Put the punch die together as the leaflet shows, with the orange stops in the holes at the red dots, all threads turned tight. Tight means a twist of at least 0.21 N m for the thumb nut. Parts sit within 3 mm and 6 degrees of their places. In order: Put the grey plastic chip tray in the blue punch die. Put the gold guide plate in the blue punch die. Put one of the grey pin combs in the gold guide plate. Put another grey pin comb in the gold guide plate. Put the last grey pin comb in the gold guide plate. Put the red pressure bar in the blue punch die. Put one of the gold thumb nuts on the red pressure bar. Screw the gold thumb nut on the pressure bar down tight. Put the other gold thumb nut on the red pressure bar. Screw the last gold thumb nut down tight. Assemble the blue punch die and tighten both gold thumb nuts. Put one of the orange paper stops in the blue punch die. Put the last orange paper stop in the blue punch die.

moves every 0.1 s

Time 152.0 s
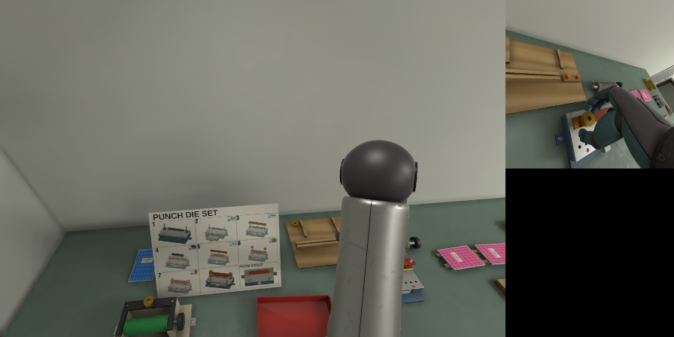C537 R593683361500600498554501584035t515521624i524572625m506571625r490541564l478539559e545552318

R499498502502452500500r500500502
R500498501502453500500e560501472
R501498501501454500500r500499501e540506486
R500499500501452501500e524511501
R499500499500445501500
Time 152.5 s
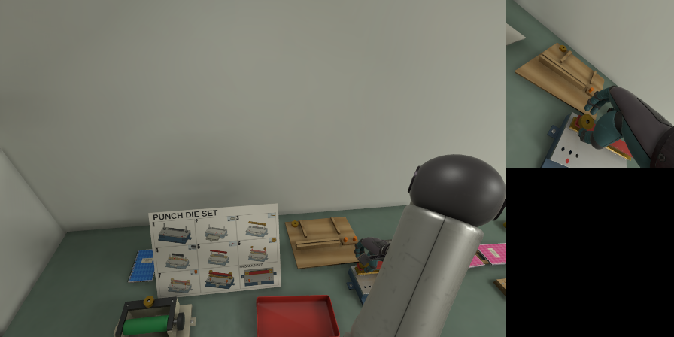C537 R593682362501600501485500599035t515522624i524572625m506572626r490540566l478539560e567552310

R499500497499438501500
R501500496499434500500
R501500496499432500500
R501500496499431501500
R500500497499431501500t500504500i500496500m500494499e508532524
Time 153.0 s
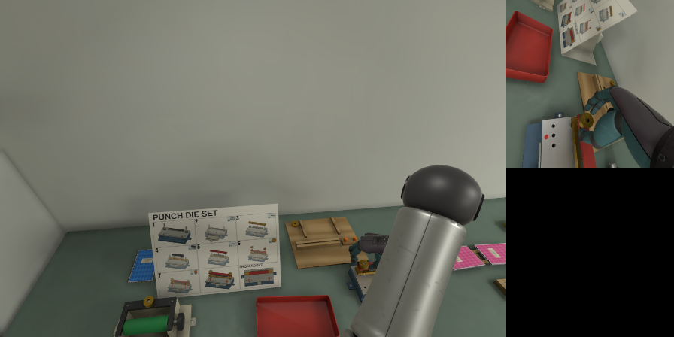C537 R593683361500600500408500540035t515522624i524572625m506572626r490540566l478539560e573563318

R501500497499431501500
R501500498500436500500t500504500e490528528
R500499499500457500500t500504500i500496500m500496500
R499499499500479500500m500501500
Rt500499500i500496500
